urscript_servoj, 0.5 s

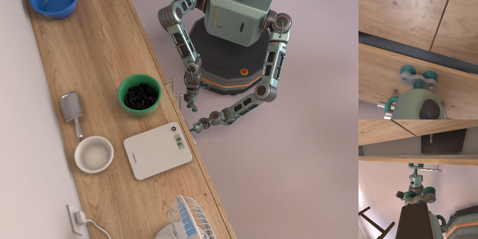R joints 122 2 39 104 27 9 40, 588 -28 370, 47 20 -86, -43 -80 -43, 40. L joints 67 14 55 64 -40 15 87, 688 -22 250, 75 -65 -11, -66 -75 0, 0. Torso joints 120. Camera 1375 214 2018, -39 -15 -91, -40 92 1
servoj([2.1255, 0.0434, 0.6730, 1.8090, 0.4749, 0.1529, 0.6970]) # right
rq_move(0) # right
servoj([1.1632, 0.2361, 0.9651, 1.1105, -0.6902, 0.2575, 1.5209]) # left
rq_move(255) # left
set_torso([0.120])

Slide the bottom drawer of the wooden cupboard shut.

servoj([2.1253, 0.0462, 0.6717, 1.8086, 0.4727, 0.1510, 0.6935]) # right
servoj([1.0916, -0.0283, 1.0464, 0.6183, -0.5480, 0.0960, 1.6670]) # left
